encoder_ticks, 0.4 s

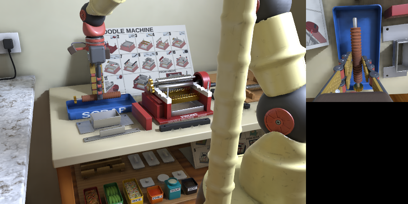R joints -27 25 21 75 0 59 116, 622 305 66, -1 0 -100, -100 -1 1, 24. Torso joints 119. Camera -359 430 432, 87 -30 -38, -32 -95 0
1739,2333,2290,2899,2051,2718,3372,24,119

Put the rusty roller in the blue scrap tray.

1740,2337,2290,2897,2051,2718,3372,18,119
